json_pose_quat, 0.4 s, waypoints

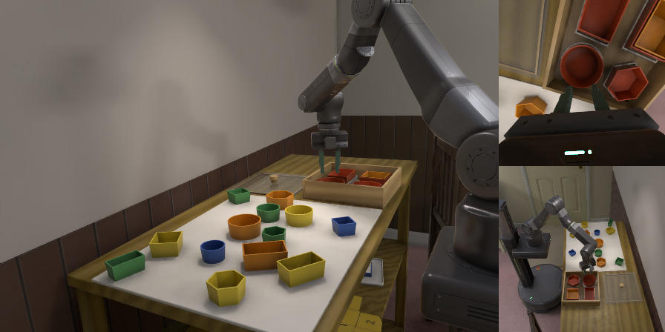R 529 -363 919, 0 0 -100, -89 -45 0, 36. Base. Camera 70 786 1243, 54 -81 -24, -84 -54 -6
{"arm": {"position": [0.529, -0.363, 0.919], "rotation": [0.002, 0.852, -0.524, -0.001], "gripper": 0.036}, "base": [0.000, 0.000, 0.000]}

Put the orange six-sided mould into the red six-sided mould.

{"arm": {"position": [0.614, -0.241, 0.909], "rotation": [0.001, 0.941, -0.337, 0.000]}}
